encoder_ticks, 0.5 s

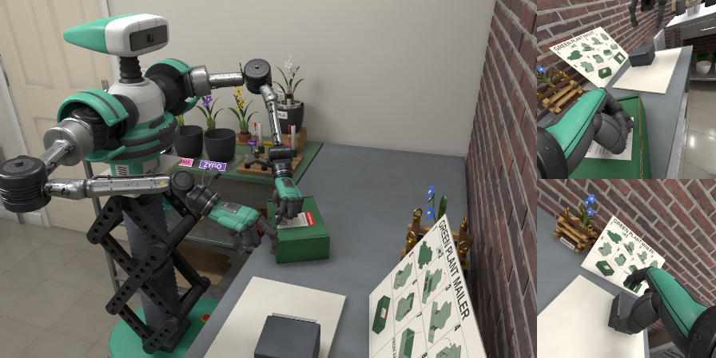R joints 76 82 -79 114 44 -41 52, 544 -344 1059, 32 0 -95, 95 0 32, 68, tips 15 5 124, 24 88 126, 6 88 125, -10 40 66, -21 39 59. L joints 101 27 -127 94 98 -4 20, 495 -48 938, -7 -36 -93, -70 68 -21, 0, tips 21 -44 80, 19 -39 120, 6 -43 74, -10 -41 66, -22 -39 60. Torso joints 331. Base. Camera 869 -1102 1650, -32 83 -45, 94 34 -4
2909,2986,1145,3347,2554,1578,2643,68,15,5,124,24,88,126,6,88,125,-10,40,66,-21,39,59,3192,2356,600,3114,3168,2001,2276,0,21,-44,80,19,-39,120,6,-43,74,-10,-41,66,-22,-39,60,331,0,0,2048

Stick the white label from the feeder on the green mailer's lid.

2909,2984,1145,3347,2554,1576,2642,68,15,5,125,24,88,126,6,88,125,-10,40,66,-21,39,59,3185,2447,606,3179,3157,1989,2228,0,21,-45,81,18,-42,122,6,-43,74,-10,-41,66,-22,-38,61,331,0,0,2048
